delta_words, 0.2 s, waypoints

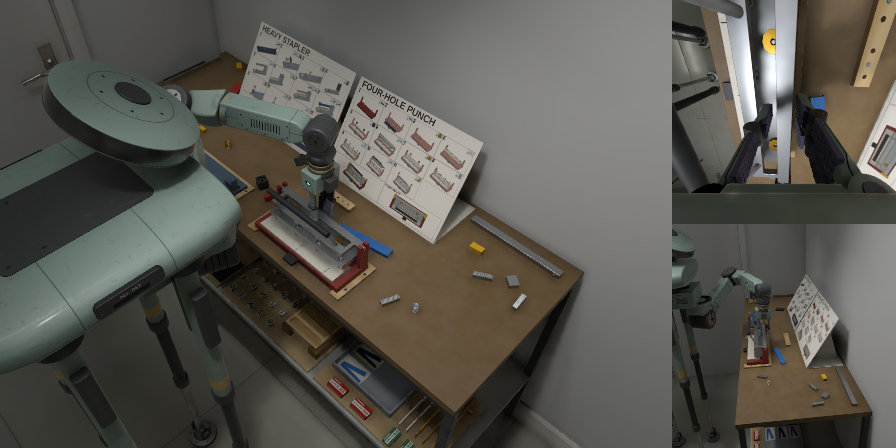R -40 1091 1068, -3 100 -3, 70 4 71, 29. Base. Camera 1201, 0 73 68, 100 0 0

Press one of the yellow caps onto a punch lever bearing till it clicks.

R right 1 up 34 tipaway 0 B500500500
